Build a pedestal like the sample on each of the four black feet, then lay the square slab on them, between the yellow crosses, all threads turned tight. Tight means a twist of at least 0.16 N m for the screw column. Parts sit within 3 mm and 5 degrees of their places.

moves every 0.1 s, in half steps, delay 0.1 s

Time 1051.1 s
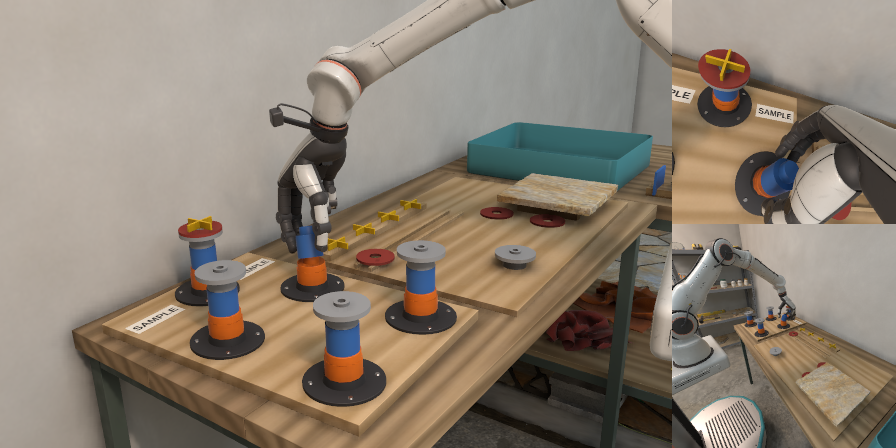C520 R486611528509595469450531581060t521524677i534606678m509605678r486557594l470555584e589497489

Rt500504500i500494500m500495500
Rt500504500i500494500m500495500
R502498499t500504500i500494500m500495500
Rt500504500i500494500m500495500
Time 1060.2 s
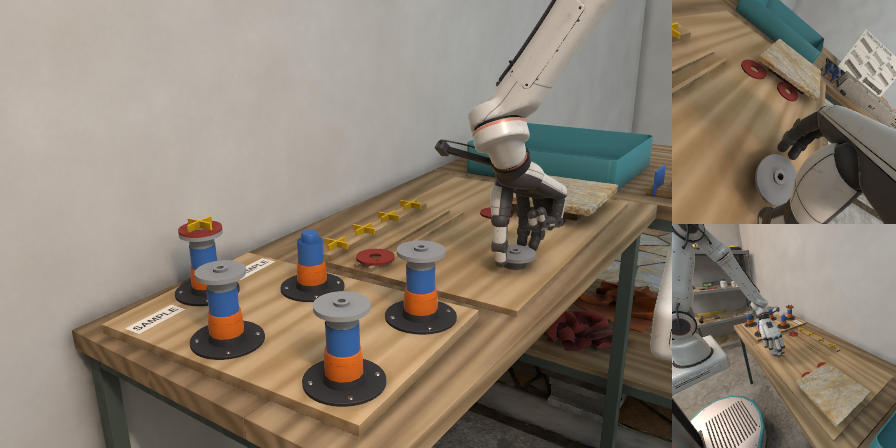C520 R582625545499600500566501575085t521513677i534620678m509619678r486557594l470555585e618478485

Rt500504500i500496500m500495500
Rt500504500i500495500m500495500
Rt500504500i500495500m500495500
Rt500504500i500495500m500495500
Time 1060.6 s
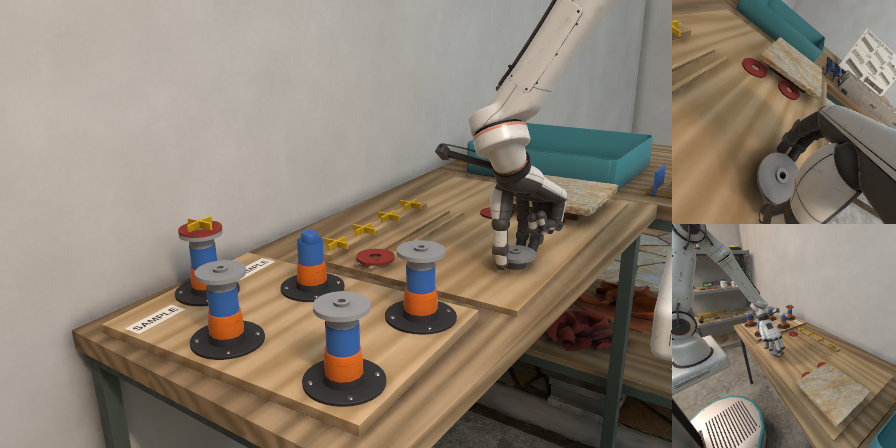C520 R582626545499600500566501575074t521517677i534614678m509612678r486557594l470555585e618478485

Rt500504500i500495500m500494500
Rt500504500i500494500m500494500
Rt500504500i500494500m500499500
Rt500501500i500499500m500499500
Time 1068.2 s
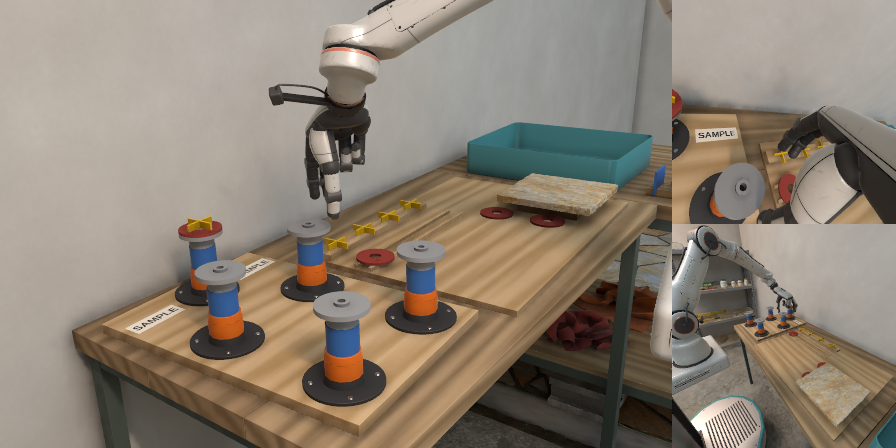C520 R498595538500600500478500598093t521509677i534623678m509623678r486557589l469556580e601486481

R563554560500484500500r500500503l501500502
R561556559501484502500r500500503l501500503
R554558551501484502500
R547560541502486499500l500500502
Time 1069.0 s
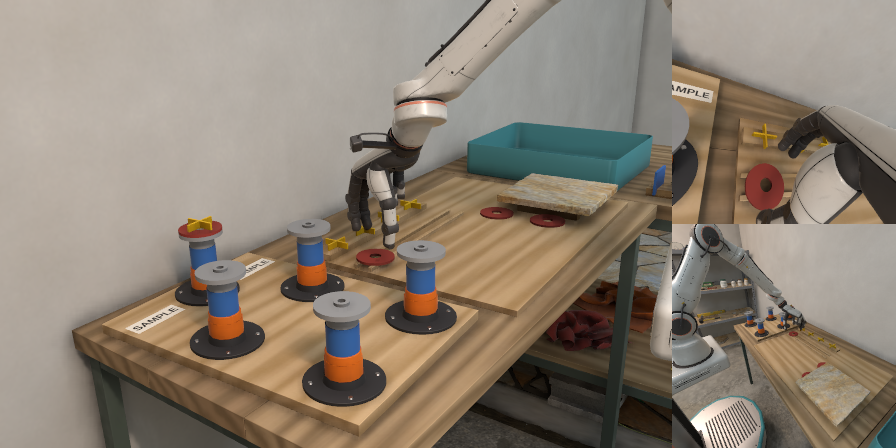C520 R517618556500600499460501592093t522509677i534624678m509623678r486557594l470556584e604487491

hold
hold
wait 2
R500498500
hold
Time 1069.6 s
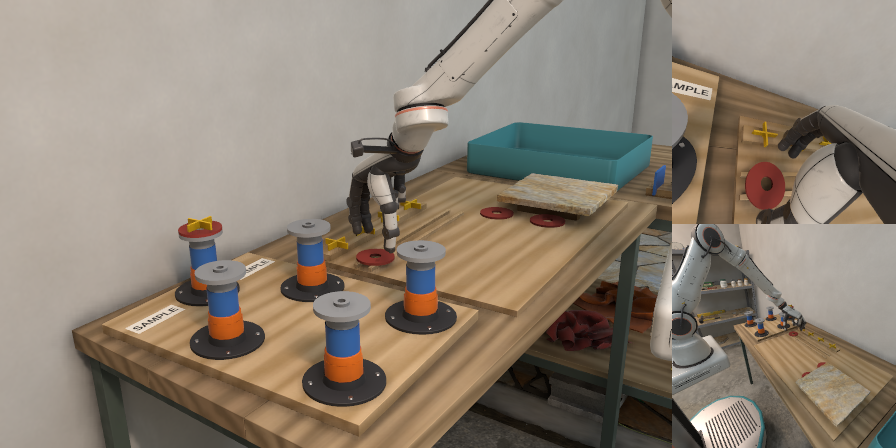C520 R517618556500600500460500592093t522509677i534624678m509623678r486557594l470556584e604487491

hold
R502498499
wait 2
R501526497
R502550495
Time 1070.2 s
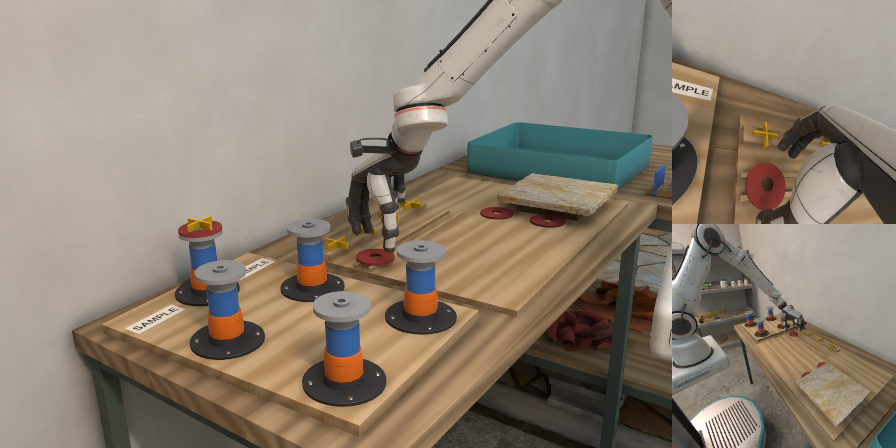C520 R517620556500600500460500592093t522509677i534624678m509623678r486557594l470556584e603488491

R503550496
R502530499501500502500
R502514499
hold
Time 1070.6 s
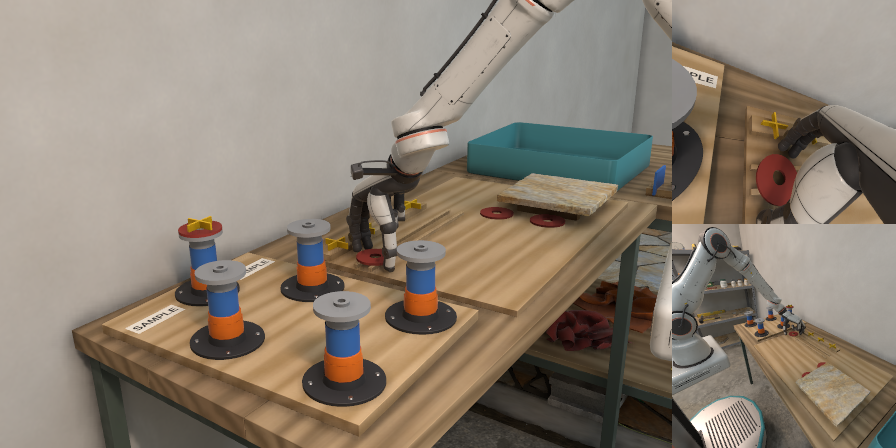C520 R516628556500600500460500592093t522509677i534624678m509623678r486557594l470556584e599491493

Rm500501500
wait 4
R504500500m500501499
hold
hold
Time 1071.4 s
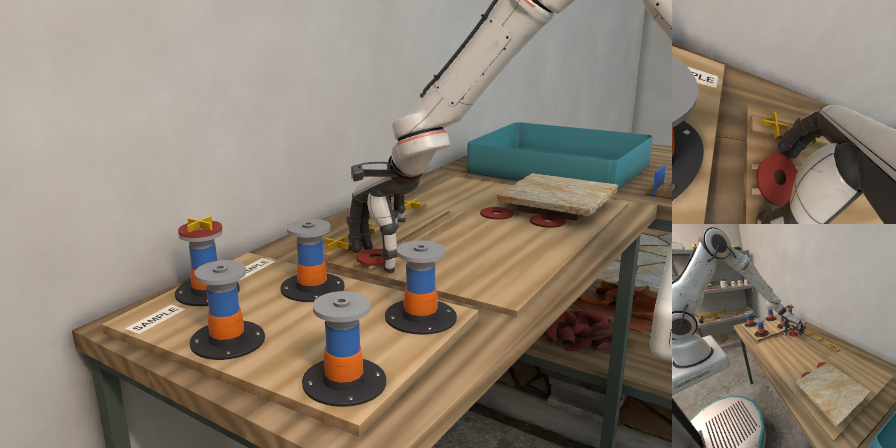C520 R517628556500600500460500592094t522509677i534624678m509624678r486557594l470556584e599491493

hold
R502500499i499500500m500500501
R502502499
hold
hold
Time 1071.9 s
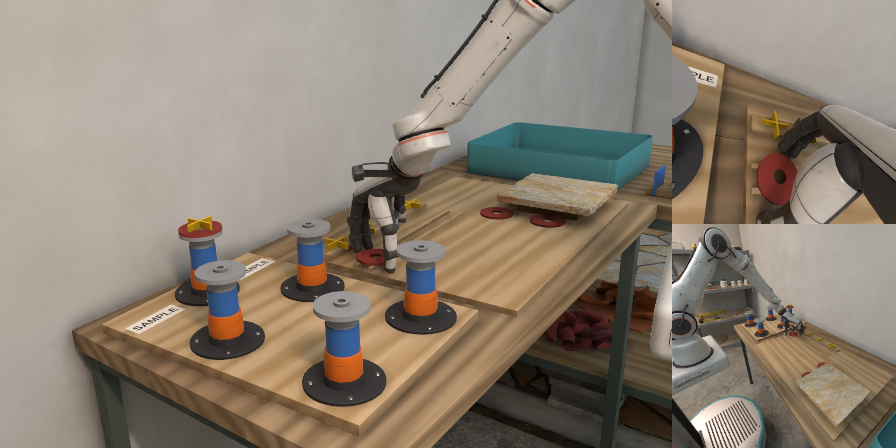C520 R517629556500600500460499592094t522509677i533624678m509624678r486557594l470556584e599491493

R502502499t500505500i500497500m500495500
hold
Ri500496500
Rt500505500i500496500m500495500
Ri500496500m500495500
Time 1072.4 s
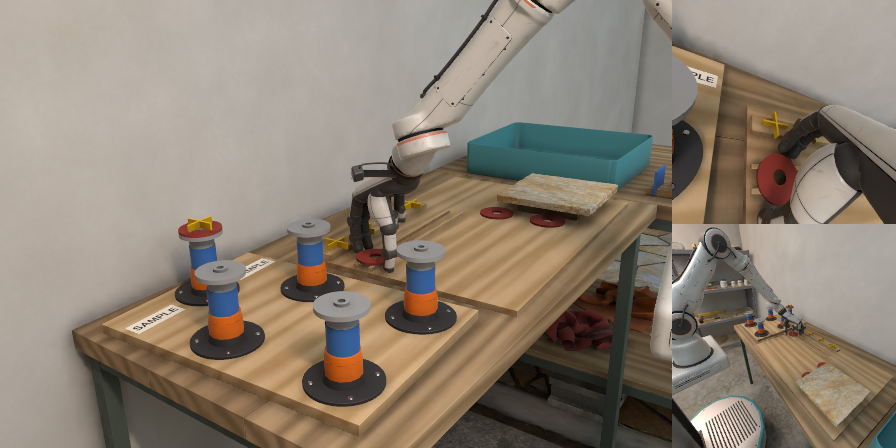C520 R517629556500600500460499592087t522512677i533619678m509621678r486557594l470556584e599491493

Rt500505500i500496500
Rt500505500i500496500m500495500
Ri500496500m500495500
Rt500505500i500495500m500495500
Ri500495500m500495500
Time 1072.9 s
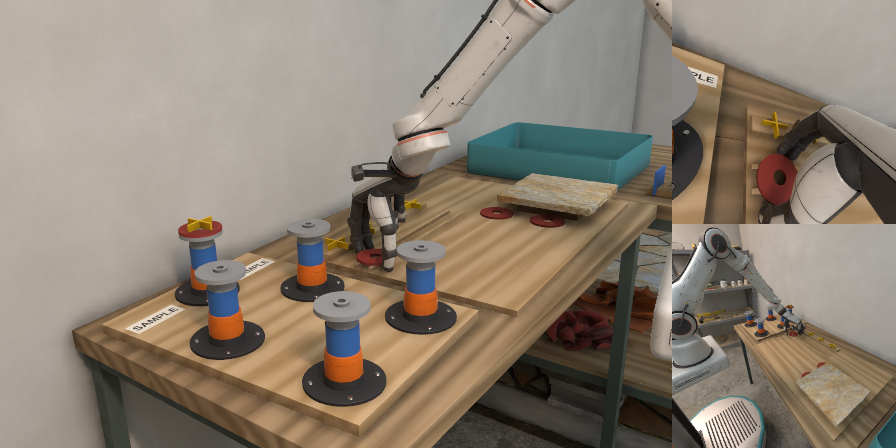C520 R516628556500600500460500592079t522516677i533614678m509618678r486557594l470556584e599491493

Rt500505500i500495500m500495500
Ri500495500m500495500
Rt500505500i500494500m500495500
Ri500494500m500495500
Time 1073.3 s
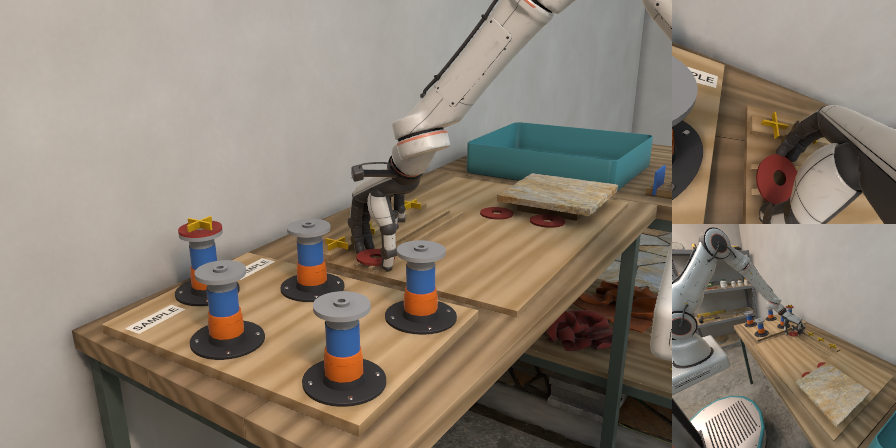C520 R516628556500600500460500592072t522518677i533609678m509615678r486557594l470556584e599491493

Rt500505500i500498500m500495500
Rt500499500m500495500
Rt500501500i500498499m500499500
Rt500504499i500496499m500498499r500500499l500500499
R504502498t500509499i500495499m500497499r500500496l501500496
Rl501501496
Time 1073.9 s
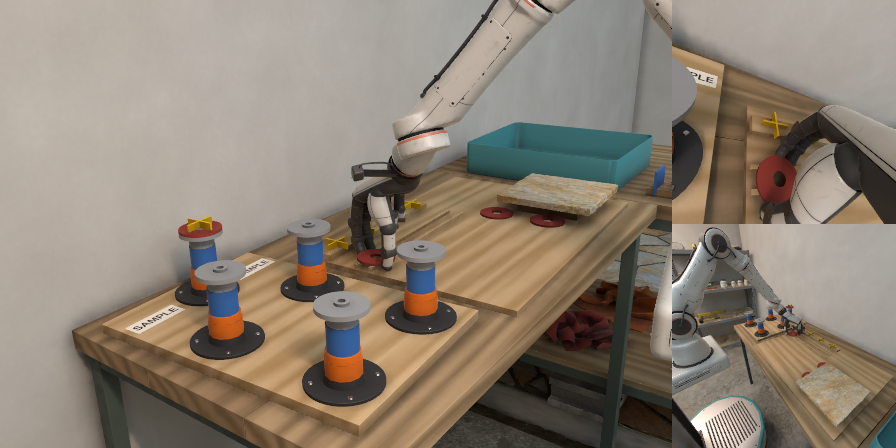C520 R516629556500600500460500592068t522519676i534607678m509610678r486557593l469556584e599491493

Ri500495500m500497500r500500496l501501496
Rm500496500r499500496l501501496
hold
Rt501508500i499494499r500501496l500501497
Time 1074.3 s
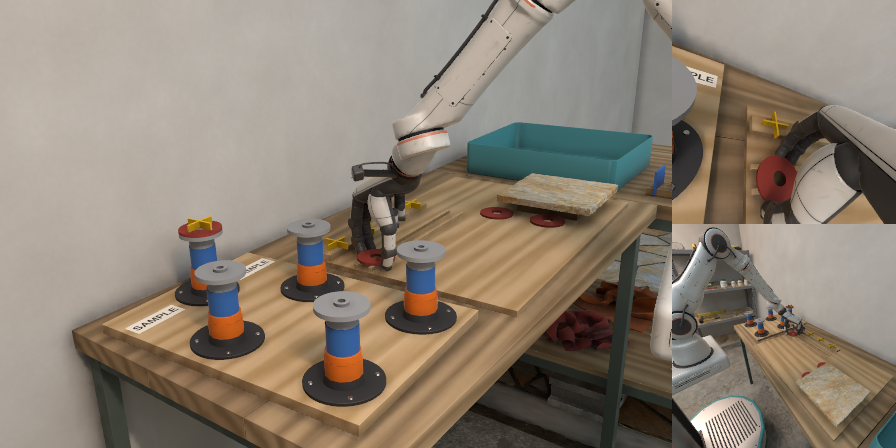C520 R517628556500600500460500592066t521521676i534606678m509610678r486557588l470557578e599491493

Rr500501496l500501497
hold
Rr500501496l500501497
R504490498
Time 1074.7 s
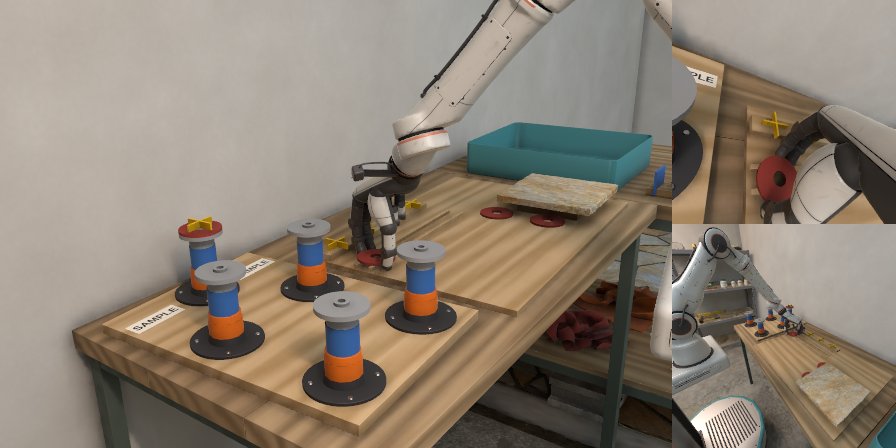C520 R517628556500600500460500592065t521521677i534606678m509609678r486558583l470558575e599491493

R504466498
R499436498i500495499r499502498l500501499
R496418493500498500500
R488412481500494500500
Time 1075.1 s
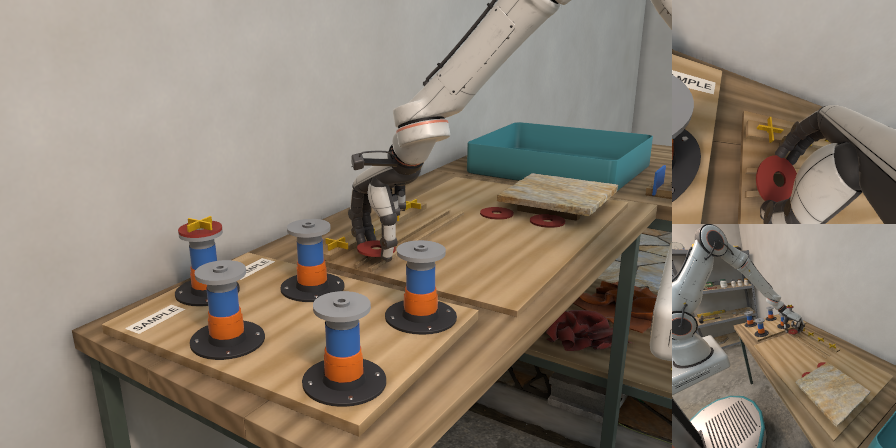C520 R516619556499600500460499592065t521521677i534605678m509609678r486559580l469559573e605486490

R476406469500492500500
R464414453499490498500
R451426437497490499500
R444444427498490501500
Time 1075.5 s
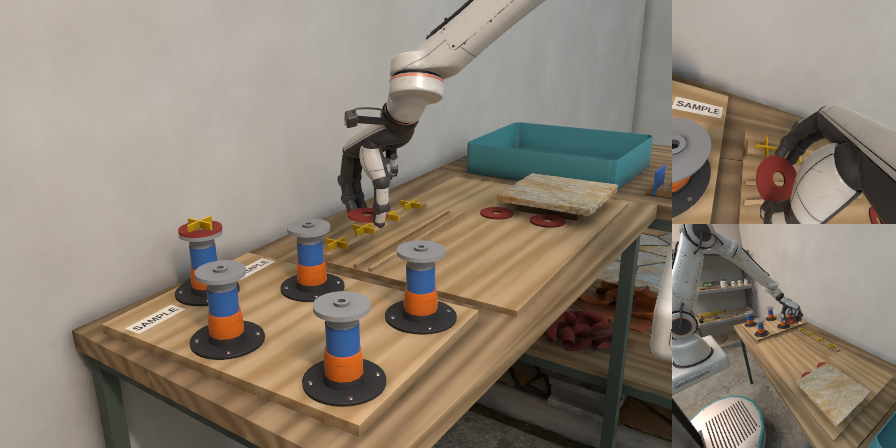C520 R510601547500600500455500589065t521521677i534605678m509609678r486560580l469560573e610481483

R440460423500490500500
R433470419500490500500
R436478420498490501500
R435478418498490501500
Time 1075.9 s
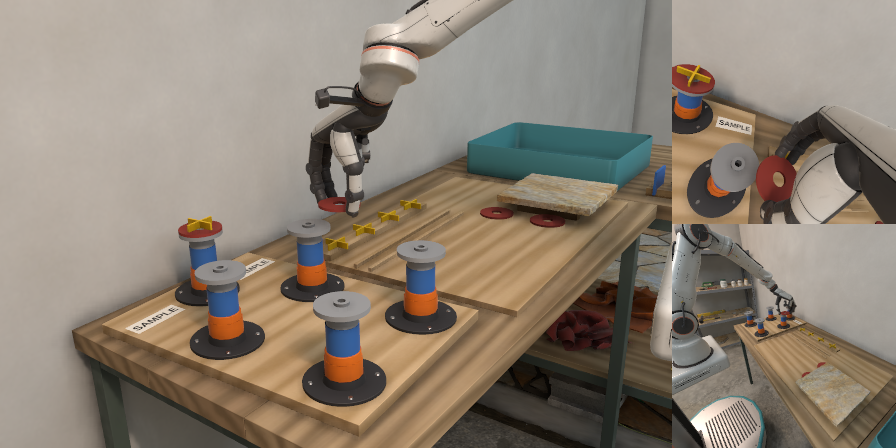C520 R496592531500600501448499586065t521521677i534605678m509609678r486560580l469560573e606483478

R434476416498490501500
R434478417498490501500
R435478418498490501500
R438478419500490500500
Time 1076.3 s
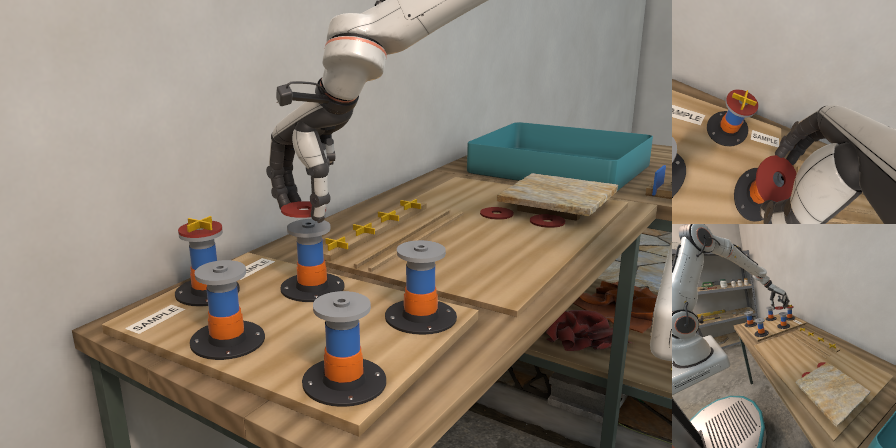C520 R481588512500600500442500582065t521521677i534605678m509609678r486560580l469560573e599486473

R435478418498490501500
R436486420499490503500
R434492416499490503500
R440510423498490501500
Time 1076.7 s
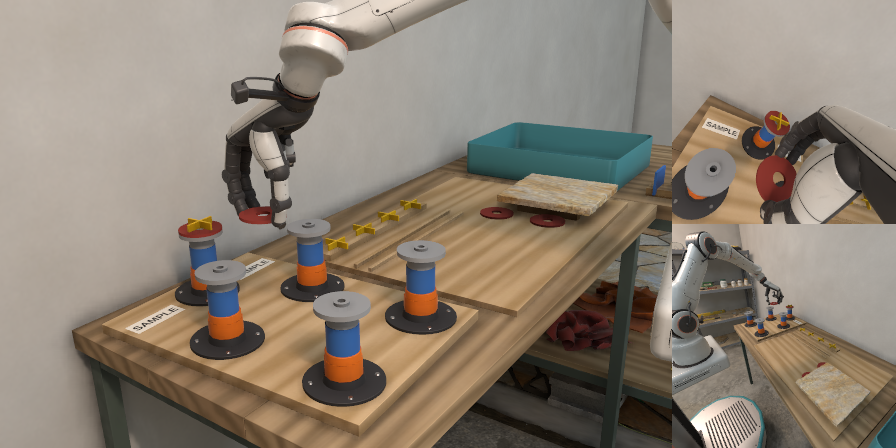C520 R466585494500600501437500577065t521521677i534605678m509609678r486560580l469560573e589494467

R448532434498490501500
R464548453499494503500
R480552474499496503500
R495536494
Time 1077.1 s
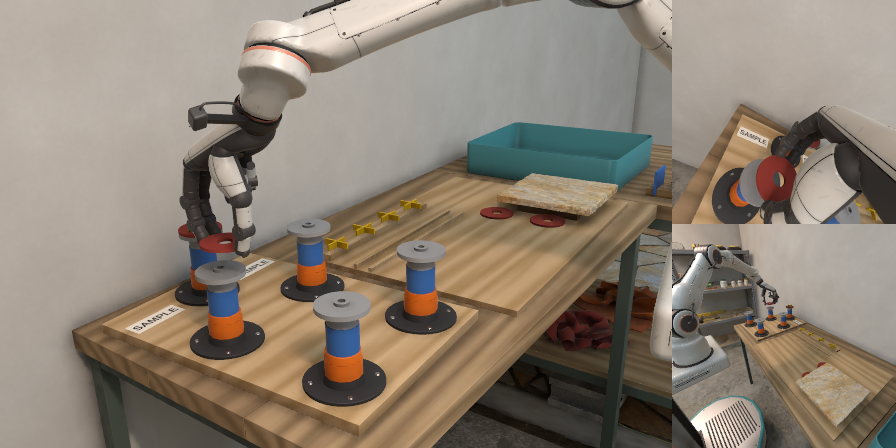C520 R455592481501600500432500574065t521521677i534605678m509609678r486560580l469560573e581502464

R501516502
hold
hold
hold
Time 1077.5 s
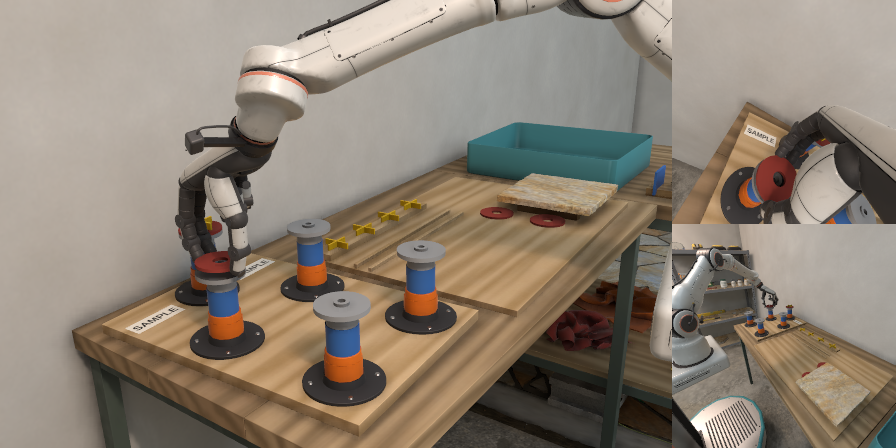C520 R454596481500600500432500573065t521521677i534605678m509609678r486560580l469560573e581503464

hold
hold
R504496503
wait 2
Rt502508499i499496500r500501499
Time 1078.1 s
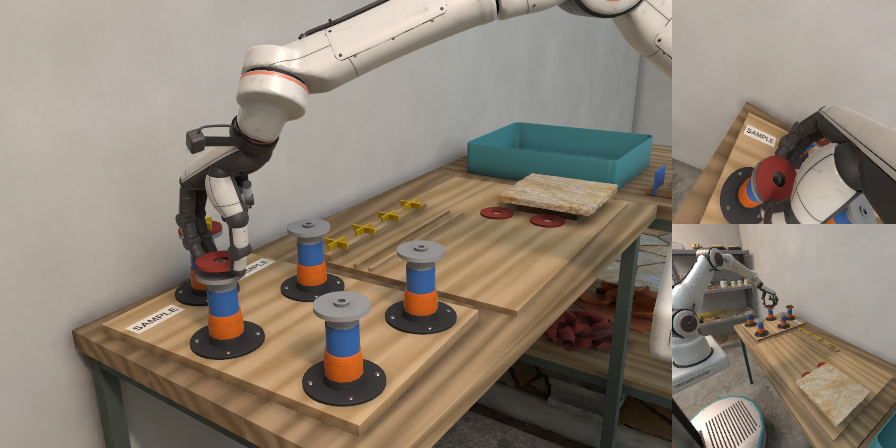C520 R454596481500600500432500573065t521521677i534605678m509609678r486560580l469560573e581503464

hold
hold
R501500502
R499504503
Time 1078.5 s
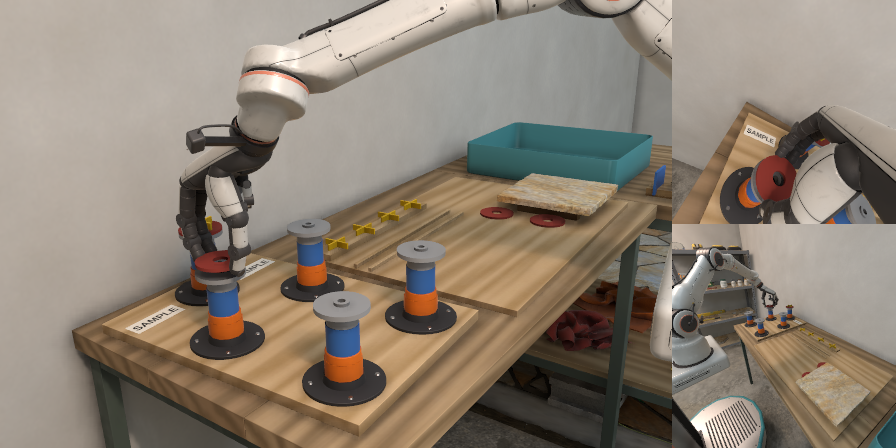C520 R454596481500600500432500573065t523521677i534606678m509609678r486561580l469560573e580503464

R499508503
R501506502
R503504501
R503504501
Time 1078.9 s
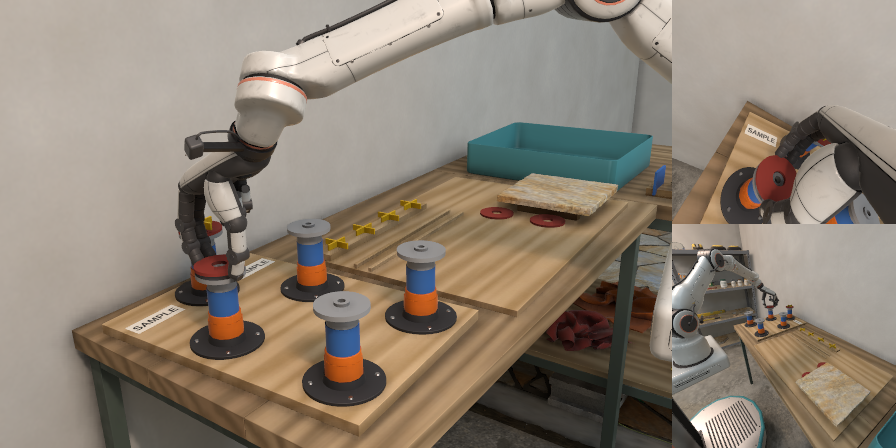C520 R454598481500600500432500573065t523521677i534606678m509609678r486561580l469560573e580504464

R503506501
R503504501t499508499m500497499
R503502501
hold
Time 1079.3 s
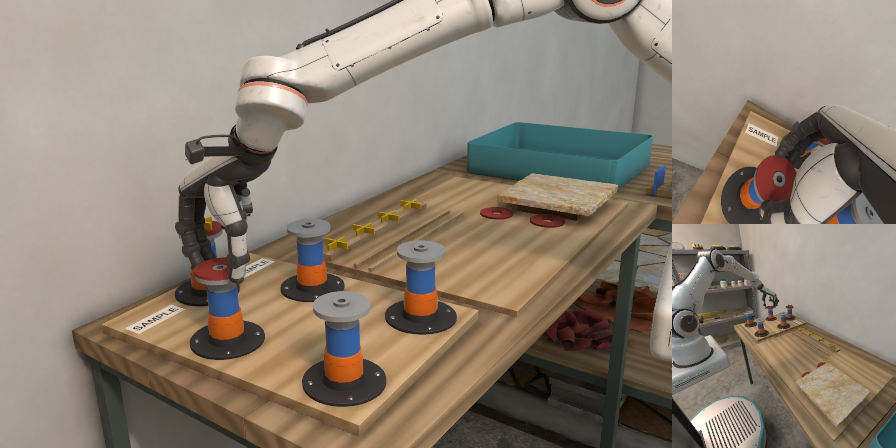C520 R454599481500600500432500573066t522520676i534606678m509609678r486561580l469560573e579504464

hold
R503500501500502500500t500505500i500497500m500498500
Rt500501500i500499500m500499500
R504498500t500499500i500501500m500501500
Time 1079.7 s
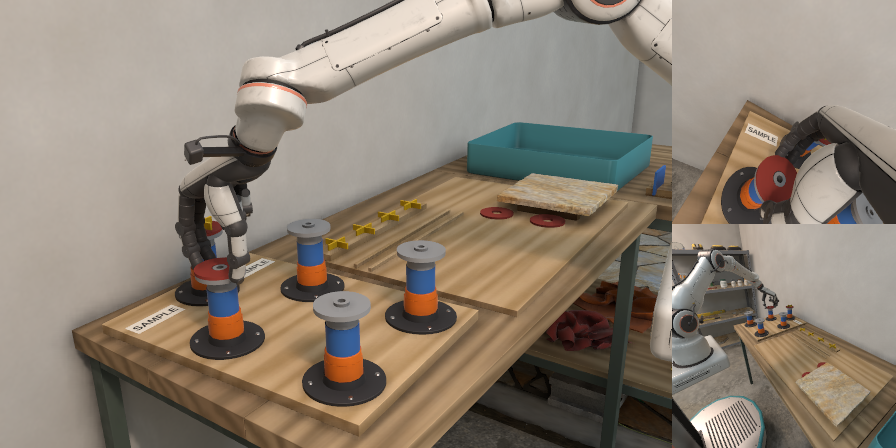C520 R454599481500600500433500574067t522519677i534606679m509610678r486561580l469560573e579505464

R504496500500498500500t500499500i500502500m500501500
R503490501t500499500i500502500m500502500
R503482501t500498500i500502500m500503500
R503470501t500494500i500509500m500507500r500499502l500499502
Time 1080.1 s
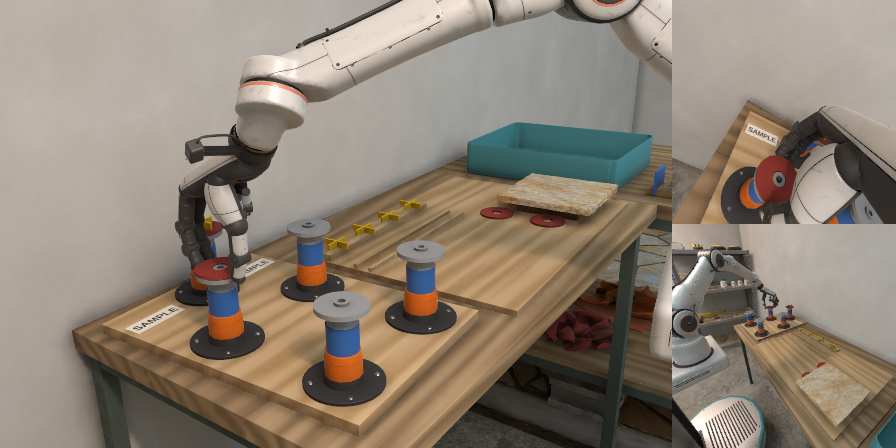C520 R454598481500600500432500573071t522518677i534609679m509612678r486561580l469560573e580504464

R503466501t500492500i500512500m500509500r500496505l501497507
R503476501t500496500i500510499r500497508l500498505
Rr500499505l501498507
Rr500500503l501499506
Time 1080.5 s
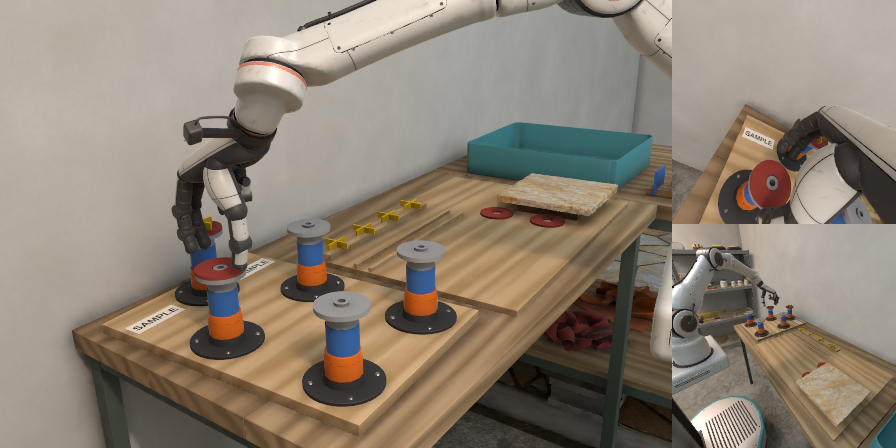C520 R454594481500600500432500573087t521512676i534620678m509620678r486557587l469557579e581503464

Rr500500503l501498504
R510496506498504501500l501500502
R541494529488524495500r500500503l501500502
R575490557479548488500r500500503
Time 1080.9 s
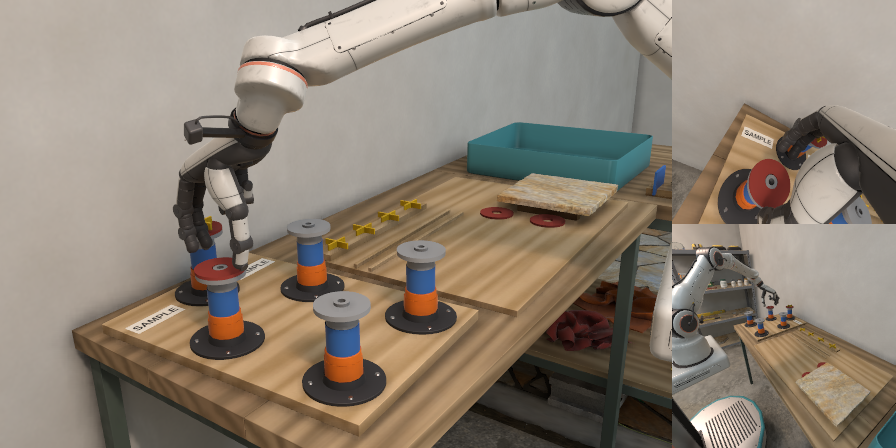C520 R457593483501600497438504578087t522512676i534621678m509621678r486557590l470556583e582501465

R593490570474558484500r500500503
R594492569472560485500r500500503
R596492568472560485500
R597492570472560485500
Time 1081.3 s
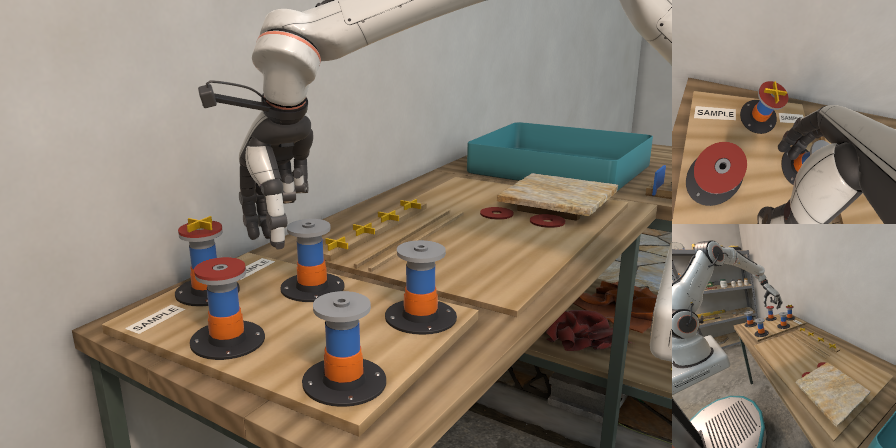C520 R477592497504597475479525594087t522512676i534621678m509621678r486557593l470556585e587496473

R599492569471560486500
R601494568471560486500
R601492568471558487500
R601494568470558488500
